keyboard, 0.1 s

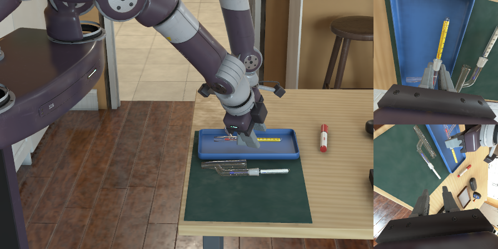R 137 643 1223, 33 83 44, 39 -55 74, 34. L 126 762 1432, -3 100 -1, -9 -1 -100, 17. Base. Camera 1534, -1 45 89, 100 3 0

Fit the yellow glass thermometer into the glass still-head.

L> f2 s1 x17
